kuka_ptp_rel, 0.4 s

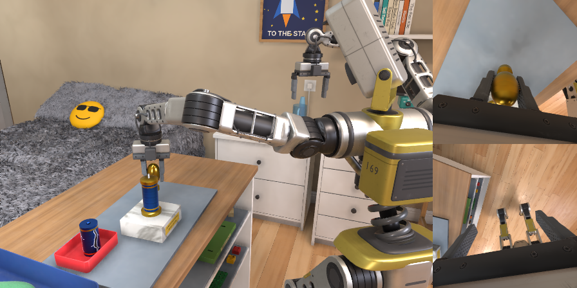R joints 131 4 -99 72 -49 98 -113, 402 29 326, 0 0 -100, 0 -100 0, 110. L joints 33 114 -51 88 111 -76 152, 257 618 113, 0 0 -100, -12 -99 0, 40. Torso joints 314. Base. Camera -721 622 568, 92 -20 -34, -21 -98 0

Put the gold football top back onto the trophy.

L: PTP_REL {A1 3.81, A2 10.60, A3 0.32, A4 0.96, A5 5.96, A6 -6.57, A7 1.54}
L: GRIP(0.5)
